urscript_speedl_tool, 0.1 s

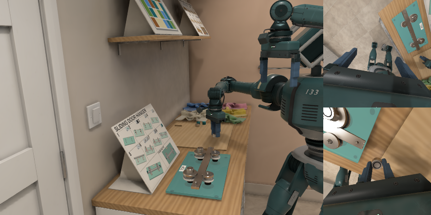R 254 468 1351, 0 100 -1, -39 1 92, 29. L 360 135 869, 0 100 0, -40 0 92, 110. Base. Camera 570, -1 23 97, 100 5 0

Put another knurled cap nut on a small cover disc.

speedl(in_tool([0.161, -0.158, -0.017, -0.03, 0.07, -1.09]), a=5) # right
rq_move(208) # right
speedl(in_tool([0.000, 0.000, 0.000, 0.00, 0.00, 0.00]), a=5) # left
rq_move(0) # left
set_base([0.000, 0.000, 0.00])
